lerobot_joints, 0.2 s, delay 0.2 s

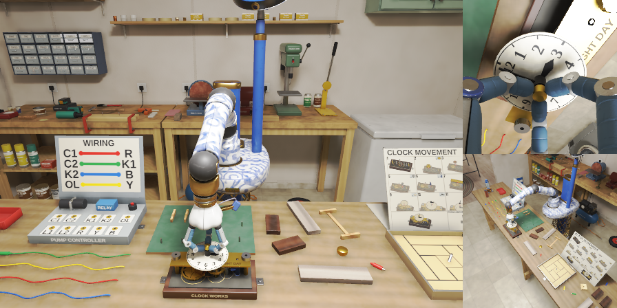R joints -3 54 -9 59 8 67 -4, 667 -18 103, 1 0 -100, 100 -2 1, 15, tips 0 -16 132, 13 7 132, -13 7 132. Torso joints 579. Base. Camera 1315 72 651, -93 -3 -38, -3 100 0
{"j1.pos": -2.6, "j2.pos": 54.1, "j3.pos": -8.8, "j4.pos": 59.3, "j5.pos": 7.7, "j6.pos": 66.6, "j7.pos": -4.3, "grip.pos": 10, "thumb_x.pos": 0.0, "thumb_y.pos": -16.2, "thumb_z.pos": 132.1, "index_x.pos": 13.1, "index_y.pos": 7.4, "index_z.pos": 132.3, "middle_x.pos": -13.4, "middle_y.pos": 6.9, "middle_z.pos": 132.2, "t1.pos": 578.6, "forward.pos": 0.0, "left.pos": 0.0, "turn_left.pos": 0.0}

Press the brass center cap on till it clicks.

{"j1.pos": -2.5, "j2.pos": 54.1, "j3.pos": -8.8, "j4.pos": 59.3, "j5.pos": 7.7, "j6.pos": 66.6, "j7.pos": -4.3, "grip.pos": 16, "thumb_x.pos": 0.0, "thumb_y.pos": -19.2, "thumb_z.pos": 132.1, "index_x.pos": 17.0, "index_y.pos": 9.5, "index_z.pos": 132.2, "middle_x.pos": -16.9, "middle_y.pos": 9.1, "middle_z.pos": 132.2, "t1.pos": 578.6, "forward.pos": 0.1, "left.pos": -0.1, "turn_left.pos": 0.0}
